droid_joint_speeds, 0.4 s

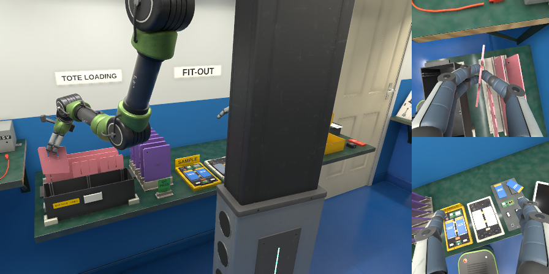R joints 15 -6 117 48 -79 73, 556 -242 1118, 65 -4 -76, -13 -99 -5, 126, tips 0 -75 146, 12 74 147, -12 74 147. L joints 29 18 80 7 -52 131, 595 554 1037, 4 46 -89, 99 -14 -3, 0, tips 0 8 145, 12 -7 147, -12 -7 146. Torso joints 831. Base. Camera -631 396 1542, 86 -36 -37, -37 -93 3

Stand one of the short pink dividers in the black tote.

[0.00, 0.00, 0.00, 0.00, 0.00, 0.00, 0.00, 0.000, 0.000, 0.000, 0.000, 0.000, 0.000, 0.000, 0.000, 0.000, 0.24, -0.15, 0.37, 0.58, -0.51, -0.89, 1.00, 0.000, 0.000, 0.000, 0.000, 0.000, 0.000, 0.000, 0.000, 0.000, 0.000, 0.000, 0.000, 0.000]
